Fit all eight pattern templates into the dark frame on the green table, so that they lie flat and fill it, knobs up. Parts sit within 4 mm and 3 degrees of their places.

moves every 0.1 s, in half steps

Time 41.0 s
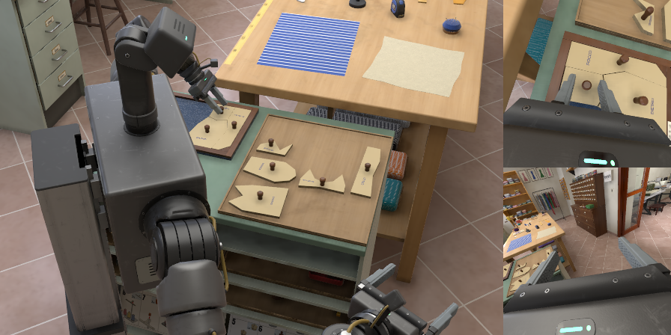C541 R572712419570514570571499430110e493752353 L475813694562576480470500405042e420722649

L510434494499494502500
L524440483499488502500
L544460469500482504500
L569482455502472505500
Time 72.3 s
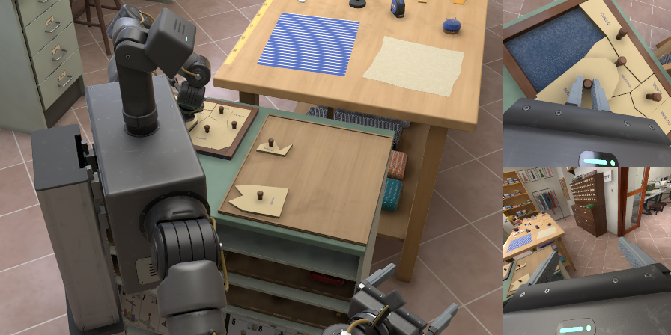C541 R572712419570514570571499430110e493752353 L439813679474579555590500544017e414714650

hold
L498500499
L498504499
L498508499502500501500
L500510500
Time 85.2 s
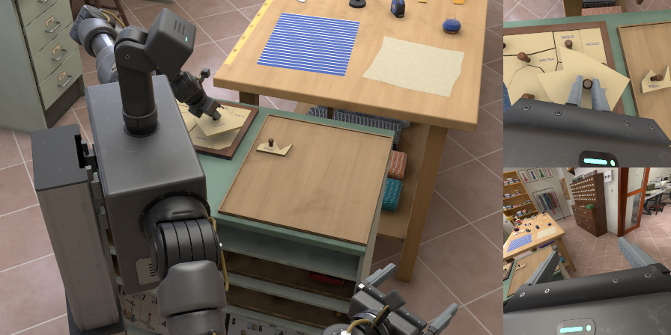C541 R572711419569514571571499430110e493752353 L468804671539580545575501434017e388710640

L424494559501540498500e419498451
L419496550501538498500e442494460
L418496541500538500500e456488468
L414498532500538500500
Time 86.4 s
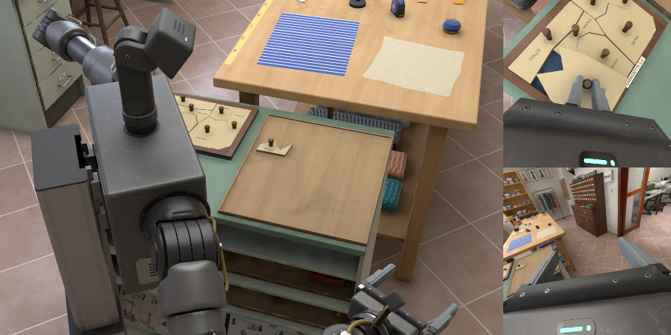C541 R572712419570514570571499430110e493752353 L417807684560580506510500400017e371707629

L490536497500504500500
L498524499
L500510500
hold
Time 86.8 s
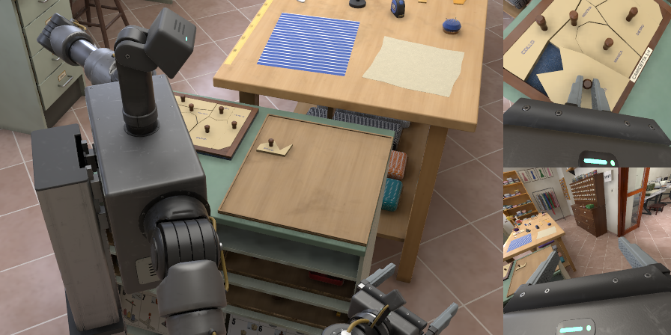C541 R572711419570514570571499430110e493752353 L416812684560580505508500400017e372711630

hold
hold
hold
L498502499
L499506497
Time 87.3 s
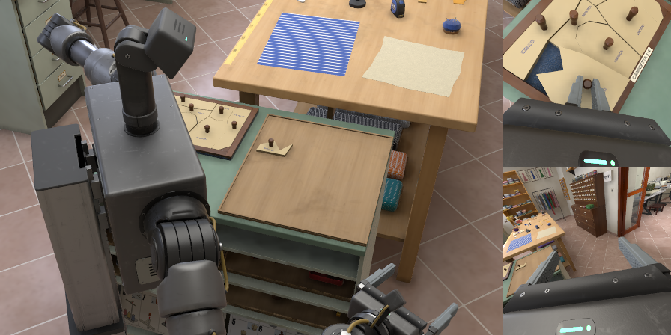C541 R572711419570514570571499430110e493752353 L416812684560580505508500400017e372711630

L499508497
L501508498
L501508498
L501510498
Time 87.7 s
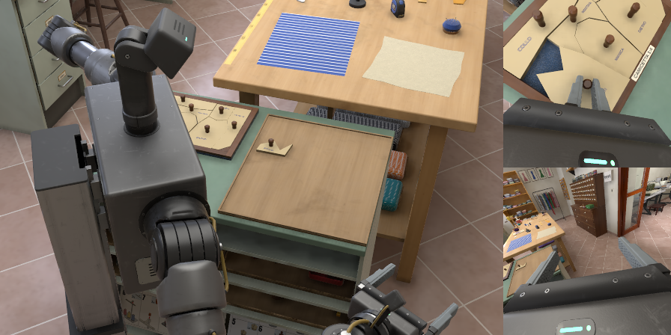C541 R572711419570514570571499430110e493752353 L416814683560580505508500400017e372712630

L500508500
L500508500
hold
hold
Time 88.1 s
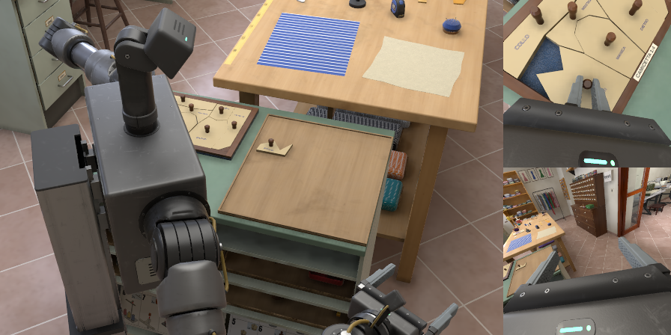C541 R572711419570514570571499430110e493752353 L416816683560580505508500400017e373714630

L500502500500500500511
hold
hold
hold
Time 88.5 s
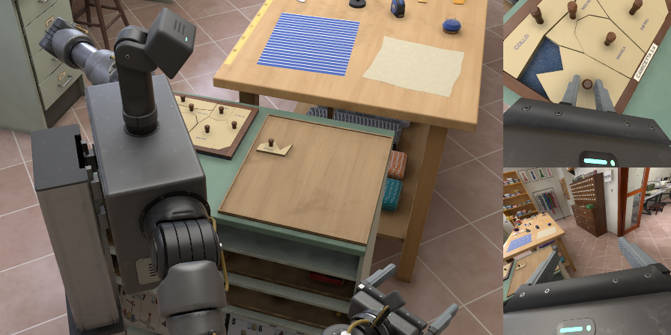C541 R572712419570514570571499430110e493752353 L416816683560580505508500400028e373714630

L500496500500500500514
L500486500
L500474500
L504454497
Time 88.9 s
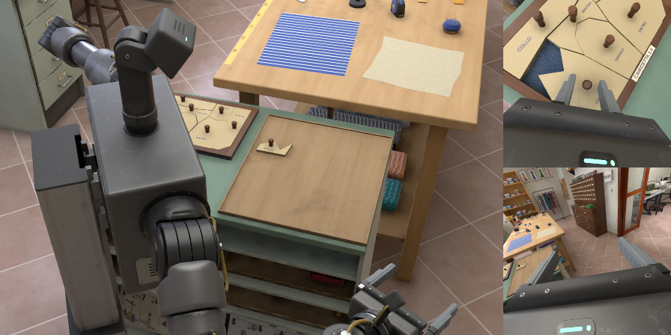C541 R572712419570514570571499430110e493752353 L416814683560580505508500400042e372712630

L513442496500502500500
L532450487500504500500
L555468481500508500500
L581484475500512500500e512488511
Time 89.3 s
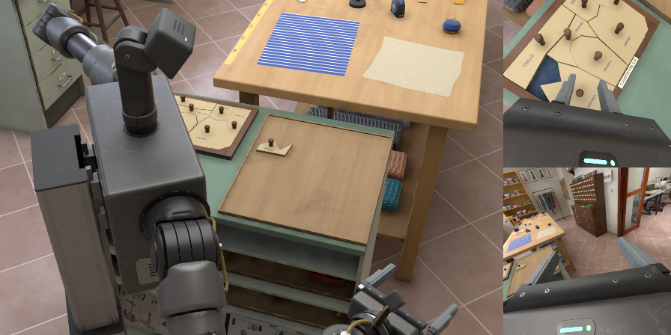C541 R571712419570514570571499430110e493752353 L422804681560580504505501400042e371703629

L600496469500514500500
L612500464500516500500
L614500463499516502500
L613500460499518502500
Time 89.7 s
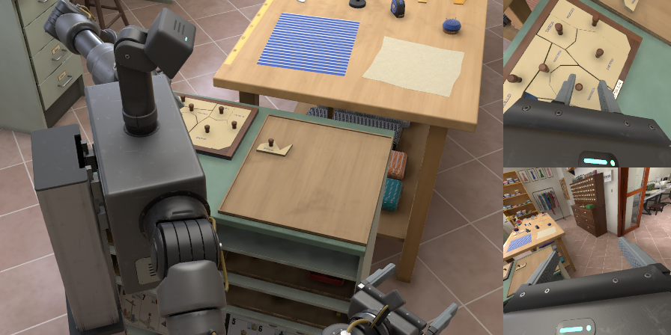C541 R572711419570514570571499430110e493752353 L445803674560580497494501400042e378702635

L613500460499518502500
L615500461500516500500e555516533
L615500461500516500500e559520533
L614500463500516500500e568520533
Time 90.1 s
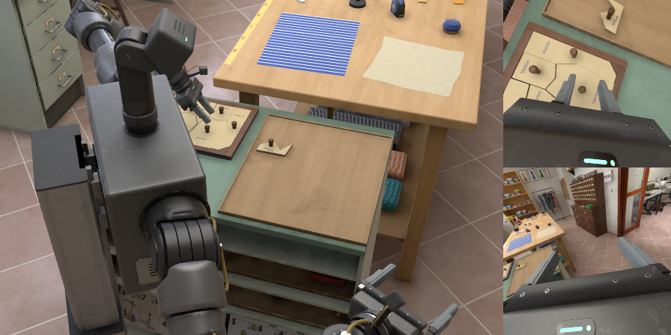C541 R572712419570514570571499430110e493752353 L469803666558581490482501402042e390705642

L615500461499518502500
L615500461501516503500
L614500463502516501500
L604504464500516500500
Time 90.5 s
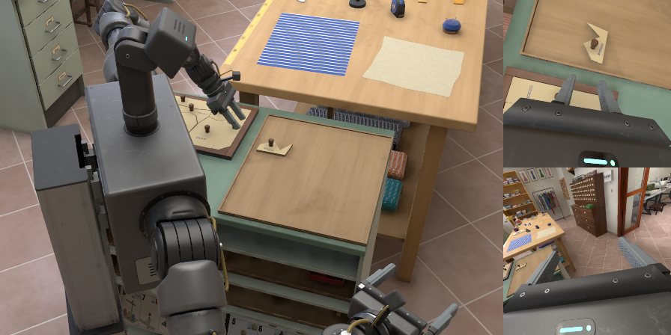C541 R572712419570514570571499430110e493752353 L493803658556581483470501405042e408709649

L594508468500514500500
L572512474500510500500
L547516484500506500500
L525518491
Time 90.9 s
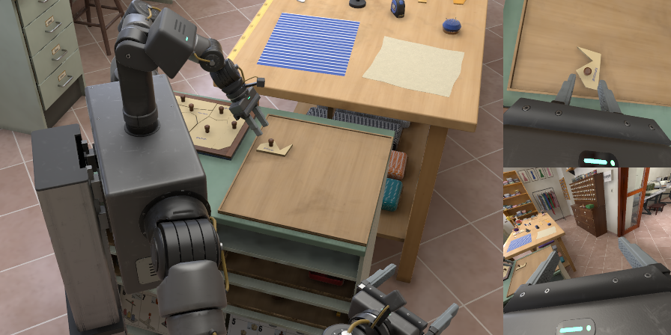C541 R572712419570514570571499430110e493752353 L509806652554581478462500407042e423712651

L509516496500502500500
L500510500
hold
hold
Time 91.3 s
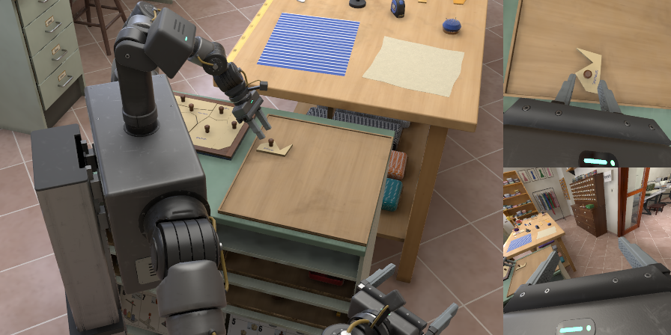C541 R572712419570514570571499430110e493752353 L510808652553582478461500408042e425713651

L501500498
L504506497
L509514496
L517528493
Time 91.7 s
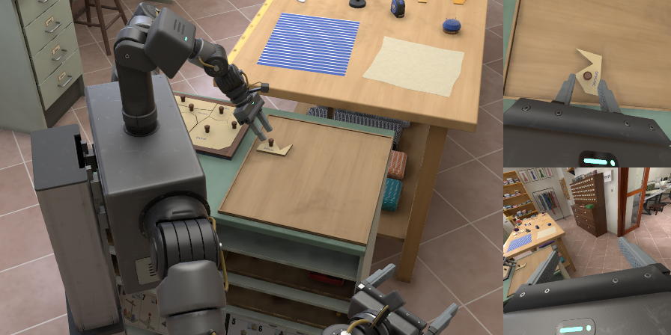C541 R572711419570514570571499430110e493752353 L512810651554581478461500408042e426714651

L524538488500502500490
L522534489
L513522493
L505508498
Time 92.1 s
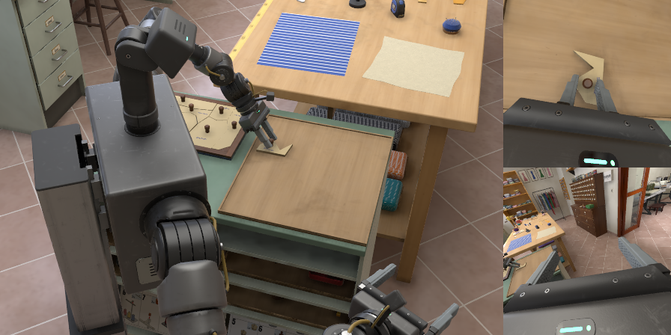C541 R572712419570514570571499430110e493752353 L516817649553582477460500408032e432717651

L501502498
hold
L500500500500500500468
hold
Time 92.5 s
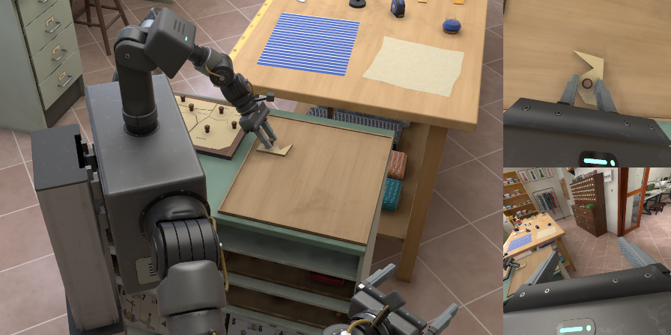C541 R572712419570514570571499430110e493752353 L516817649553581477461500408032e433717651

hold
hold
hold
hold
L500496500
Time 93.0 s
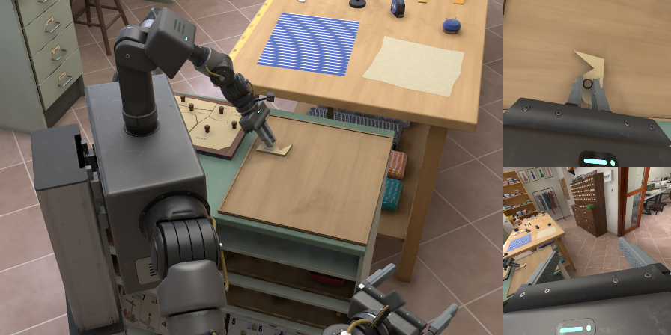C541 R572712419570514570571499430110e493752353 L516817649553581477461500408016e433717651

L500484500
L500470500
L500456500
L500448500
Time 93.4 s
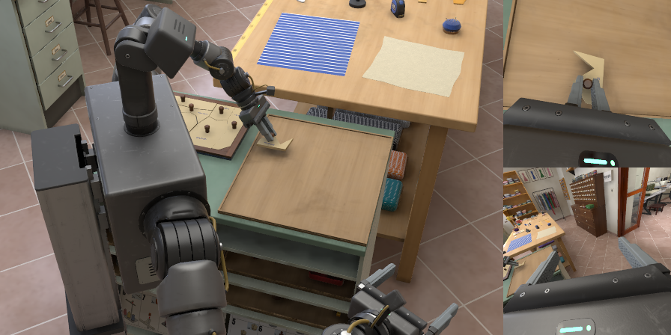C541 R572712419570514570571499430110e493752353 L516810649553581477461500408016e430715651

L498456499
L500468500
hold
L500496500
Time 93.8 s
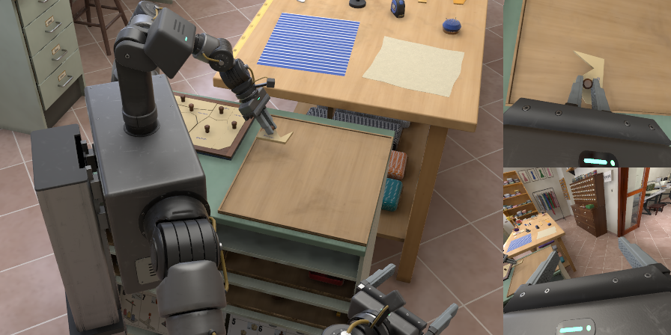C541 R572712419570514570571499430110e493752353 L516804649553581477461500408016e427712652

hold
hold
L498500504500496500500
L494500511500492500500
L488500528500482500500
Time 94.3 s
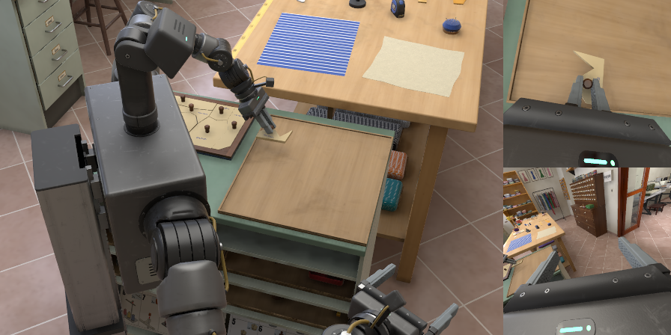C541 R572712419570514570571499430110e493752353 L515804651554582479464500407016e426712651

L478498547500468500500
L466498570500450500500
L455498585500436500500
L446500591500430500500
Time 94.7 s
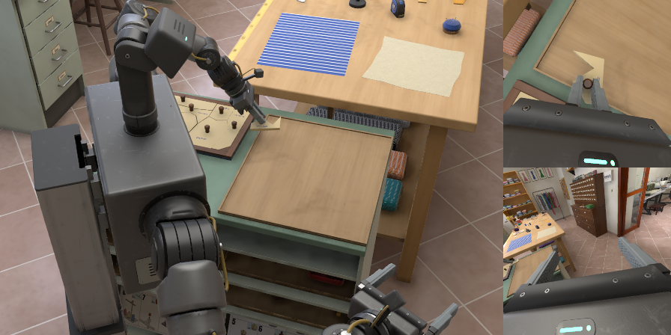C541 R572711419570514570571499430110e493752353 L507804666558582501502499400016e419711651

L440498593503426499500
L438498589502424501500
L437498582502424501500
L432500575500424500500
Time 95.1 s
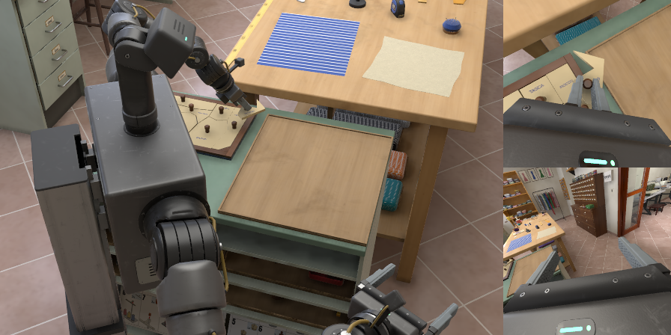C541 R572712419570514570571499430110e493752353 L494804684548582531555500416016e411710649

L427500570500424500500
L426500563502426501500
L425500558502424501500
L422500550501424503500
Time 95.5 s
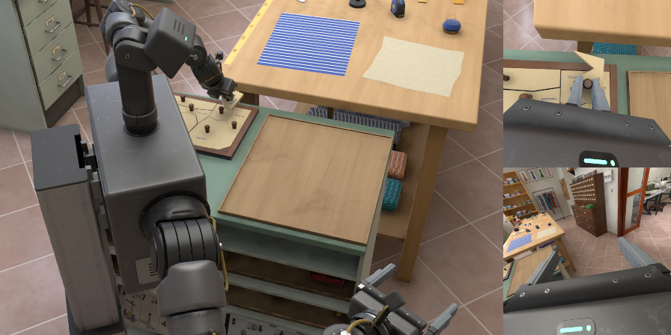C541 R572711419570514570571499430110e493752353 L477804698525581552591499458016e410709649

L421500542499424502500
L420498537499424502500
L414500532501424503500
L413500524501424503500
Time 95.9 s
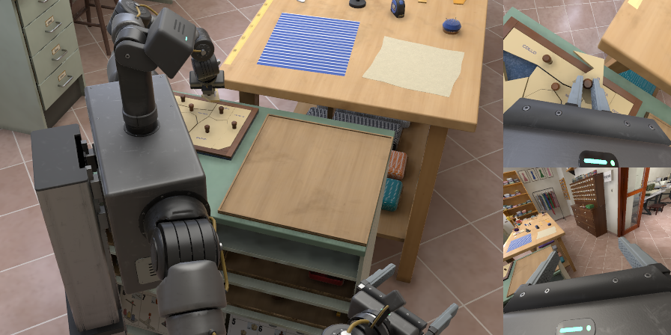C541 R572712419570514570571499430110e493752353 L462803704498582558600500504016e414710650

L412500517499424502500e543504509
L412500508499424502500
L410496503499422502500
L409500493499422502500
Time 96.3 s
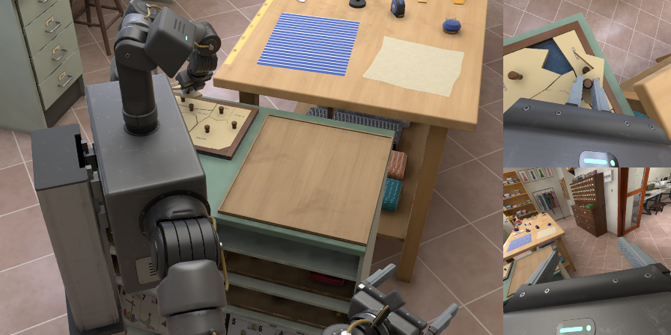C541 R572712419570514570571499430110e493752353 L441803707464582545578499562016e422711651

L411500489499424502500
L416502483499430502500
L424508481499436502500
L440520482499450502500
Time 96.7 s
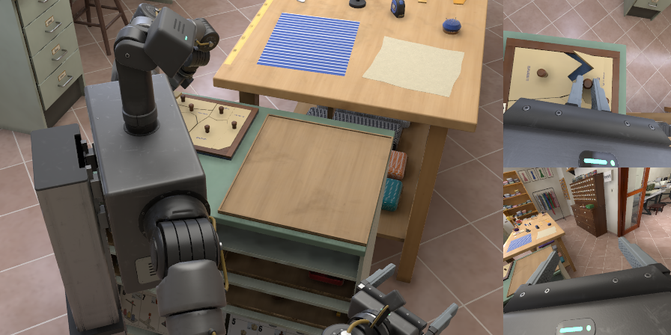C541 R572712419570514570571499430110e493752353 L424805704447581523540500592016e427714651

L459530488500466500500
L478538491500480500500
L491538495
L498526499
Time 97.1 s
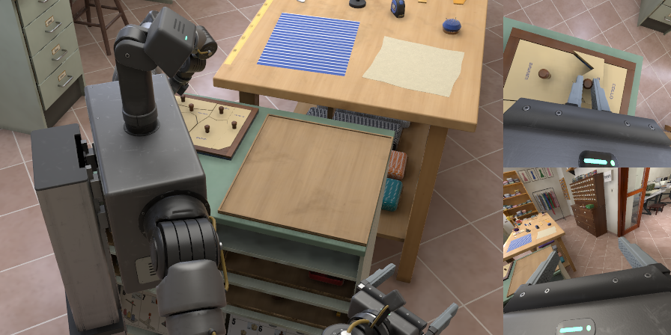C541 R572712419570514570571499430110e493752353 L420812702444581516528500596016e432719651

L500510500
hold
hold
L500500500
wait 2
